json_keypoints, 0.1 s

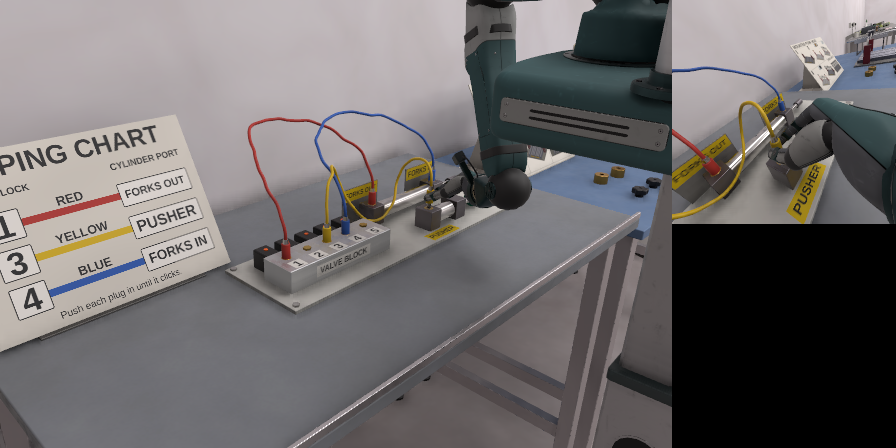R 447 -184 931, 84 15 -52, 21 -98 5, 3, tips 18 35 124, 16 59 126, 7 45 62. Base. Camera -224 851 1403, 62 -67 -41, -73 -68 1
{"arm": {"points": [346.6, -201.9, 994.0, 444.8, -172.5, 930.6, 449.5, -194.5, 931.8], "thumb": [17.9, 34.7, 124.1], "index": [15.8, 59.3, 126.0], "middle": [6.7, 45.2, 62.4]}, "base": [0.0, 0.0, 0.000]}

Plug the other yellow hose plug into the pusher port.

{"arm": {"points": [346.9, -200.6, 988.2, 445.1, -172.3, 924.6, 449.3, -191.8, 925.5], "thumb": [18.9, 60.7, 112.1], "index": [20.8, 30.3, 112.0], "middle": [6.7, 44.8, 62.3]}, "base": [-0.1, 0.0, 0.000]}
